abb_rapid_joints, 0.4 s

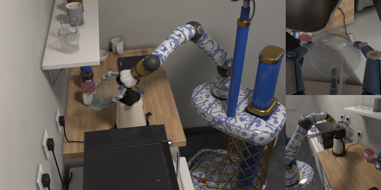R joints -49 35 44 73 -74 65 27, 355 593 287, 68 36 -64, -3 89 46, 111, tips 0 -63 147, 56 34 147, -53 33 147. Torso joints 553. Camera -639 1542 1290, 51 -60 -61, -78 -62 -4
MoveAbsJ [-49.4,34.8,44.3,73.2,-73.9,64.7,26.9], vmax, fine, tool0;
g_MoveTo 111.3;
Set_thumb [0.0,-62.9,147.0];
Set_index [56.1,34.0,146.9];
Set_middle [-52.9,32.9,147.1];
Set_torso [553.0];

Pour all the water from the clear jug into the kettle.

MoveAbsJ [-49.4,34.3,44.1,73.7,-74.4,64.6,27.4], vmax, fine, tool0;
g_MoveTo 96.7;
Set_thumb [0.0,-50.9,148.0];
Set_index [33.0,25.9,146.9];
Set_middle [-30.0,22.8,146.1];
